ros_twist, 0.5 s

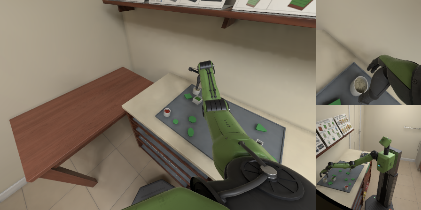R 656 -531 90, -1 0 -100, 62 -78 0, 74, tips 15 2 125, 24 91 125, 6 91 125, -10 40 66. Base. Head -18 48. Camera 125 -24 592, 64 -21 -74, -31 -95 0

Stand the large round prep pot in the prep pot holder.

twist: {linear: {x: 0.005, y: 0.005, z: -0.035}, angular: {x: 0.00, y: -0.02, z: 0.02}}
gripper: {position: 0.074}
thumb: {thumb_x: 0.000, thumb_y: 0.000, thumb_z: 0.000}
index: {index_x: 0.000, index_y: 0.000, index_z: 0.000}
middle: {middle_x: 0.000, middle_y: 0.000, middle_z: 0.000}
ring: {ring_x: 0.000, ring_y: 0.000, ring_z: 0.000}
cmd_vel: {linear: {x: 0.000, y: 0.000}, angular: {z: 0.000}}
head: {pan: 0.00, tilt: 0.00}
